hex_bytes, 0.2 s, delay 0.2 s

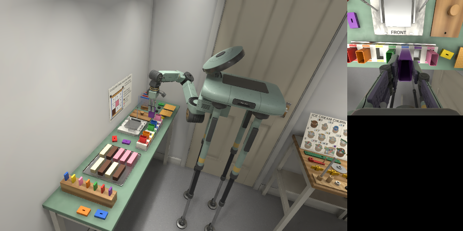R -49 743 1257, -1 100 0, 24 0 97, 25. Base. Camera 947, 8 53 85, 99 -14 0

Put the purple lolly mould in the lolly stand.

7A788E9898097F3830D2C800800800
